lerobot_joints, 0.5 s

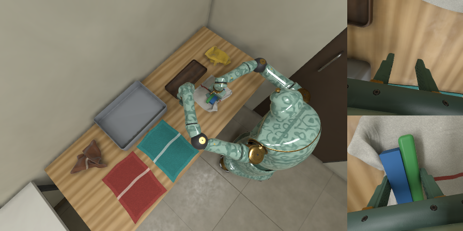R joints 122 4 -90 81 -118 112 -53, 564 42 35, 0 -1 -100, 100 6 0, 53. L joints 131 37 -95 75 -122 124 -95, 655 258 102, -1 2 -100, -100 -1 1, 41. Torso joints 89. Base. Camera 377 616 1180, 25 -22 -94, -71 -70 -2
{"right_j1.pos": 122.3, "right_j2.pos": 3.5, "right_j3.pos": -90.1, "right_j4.pos": 80.6, "right_j5.pos": -118.3, "right_j6.pos": 112.5, "right_j7.pos": -52.8, "right_grip.pos": 48, "left_j1.pos": 131.3, "left_j2.pos": 37.4, "left_j3.pos": -95.3, "left_j4.pos": 75.4, "left_j5.pos": -121.6, "left_j6.pos": 124.2, "left_j7.pos": -94.8, "left_grip.pos": 37, "t1.pos": 88.8, "forward.pos": 0.0, "left.pos": 0.0, "turn_left.pos": 0.0}

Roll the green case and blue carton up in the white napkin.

{"right_j1.pos": 122.5, "right_j2.pos": 2.6, "right_j3.pos": -90.7, "right_j4.pos": 77.3, "right_j5.pos": -118.0, "right_j6.pos": 112.3, "right_j7.pos": -54.7, "right_grip.pos": 46, "left_j1.pos": 131.3, "left_j2.pos": 37.4, "left_j3.pos": -95.3, "left_j4.pos": 75.4, "left_j5.pos": -121.6, "left_j6.pos": 124.2, "left_j7.pos": -94.8, "left_grip.pos": 37, "t1.pos": 88.8, "forward.pos": -0.1, "left.pos": -0.1, "turn_left.pos": 0.0}
